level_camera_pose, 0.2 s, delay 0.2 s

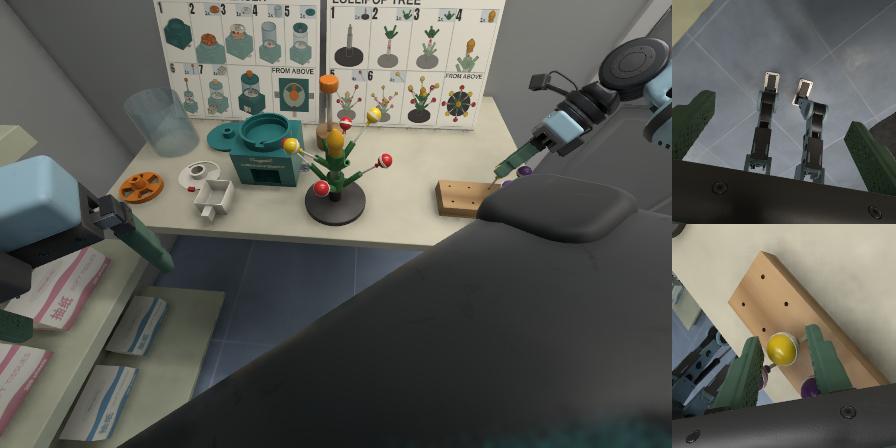R 335 366 391, -53 84 -11, 55 44 71, 37. L -225 234 88, 0 100 0, 84 0 54, 110. Base. Camera 455, 0 82 57, 100 0 0
R584591348447584489555544571037 L444558272500600500584500554110 B500500500

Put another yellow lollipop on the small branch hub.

R583592348447584489555544571020
